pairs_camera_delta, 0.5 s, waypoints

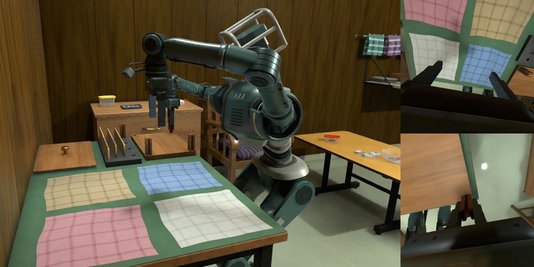R -148 -60 1659, -1 97 26, -36 -25 90, 23. L -127 -46 970, -2 96 26, -34 -25 91, 110. Base. Camera 458, 2 -96 -26

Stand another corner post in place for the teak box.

R: position x=+0 y=+1 z=-1 rotation rx=-0.1 ry=+0.0 rz=+0.1 grip=-23 | L: position x=+0 y=+0 z=+0 | base forward=+0 left=+0 turn_left=+0.0
